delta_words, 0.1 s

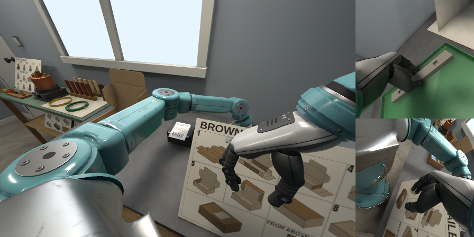R 127 212 93, 12 96 -26, -78 26 58, 40, tips 15 20 125, 21 74 126, 4 75 125. L 326 427 361, 0 100 0, -94 1 33, 19, tips 15 -29 124, 21 -62 125, 5 -63 125. Base. Head 51 35. Camera 1248, 0 58 82, 100 0 0

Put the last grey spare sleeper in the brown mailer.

R right 0 open 1t500500500i500501500m500501500 L up 16 tipaway 0 close 15t504463483i499522491m500513495 E499500
